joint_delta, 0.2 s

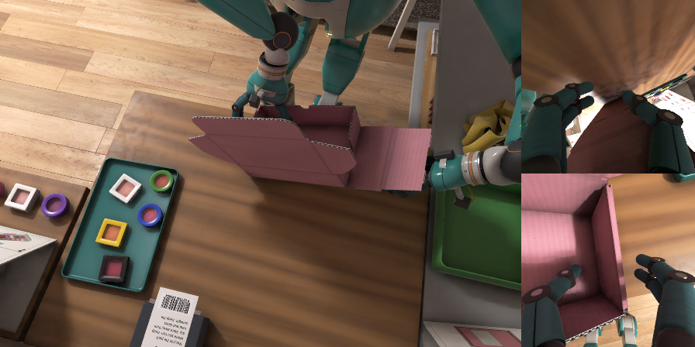R joints 119 27 -109 112 -115 64 25, 435 27 48, 41 1 -91, 8 -100 3, 78, tips 0 -48 146, 12 47 147, -12 46 147. L joints 20 57 12 99 -83 89 -8, 431 343 80, 16 -67 -72, 90 -20 38, 40, tips 0 29 145, 12 -28 147, -12 -28 146. Torso joints 442. Base. Camera 822 241 817, -34 -19 -92, -46 89 -1

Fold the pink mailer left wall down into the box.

R513476502472545523486522t500490500i500511500m500512500 L498501492462516508566501t500500500i500500500m500500501 B500500500
